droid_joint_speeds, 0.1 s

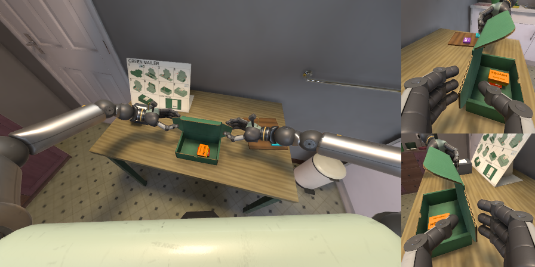R joints 62 74 -95 118 -3 12 151, 521 -147 955, 44 82 -36, 88 -47 2, 29, tips 0 -24 145, 23 23 146, 0 23 146, -23 23 147. L joints 66 52 -84 86 -32 42 134, 583 110 951, 4 -93 -36, -100 -3 -4, 30, tips 0 25 145, 23 -23 147, 0 -23 147, -23 -23 146. Torso joints 743. Base. Camera 129 -2 1460, 59 -2 -80, -3 -100 0

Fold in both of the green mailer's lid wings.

[-0.03, 0.01, 0.01, 0.05, 0.04, -0.11, 0.04, 0.79, 0.000, 0.033, 0.000, 0.000, -0.018, 0.010, 0.000, -0.019, 0.009, 0.000, -0.041, 0.000, 0.00, 0.00, 0.00, -0.01, 0.00, 0.00, 0.00, 0.79, 0.000, -0.027, 0.001, 0.000, 0.029, 0.000, 0.000, 0.031, 0.001, 0.000, 0.017, 0.001, 0.000, 0.000, 0.000, 0.00]
